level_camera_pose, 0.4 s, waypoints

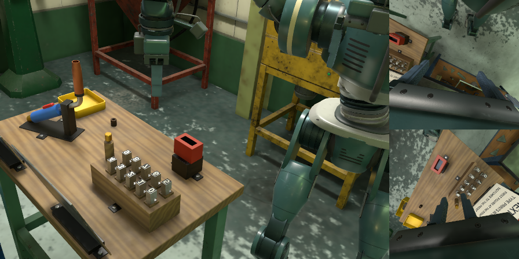R -58 364 727, 1 100 0, 6 0 -100, 31. L 331 262 648, 0 100 0, 88 0 -48, 110. Base. Camera 630, 3 54 84, 100 -6 0
R486591432501600500506500400031 L583566412500600500588500452110 B500500500

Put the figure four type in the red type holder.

R472606426500600500463499407031
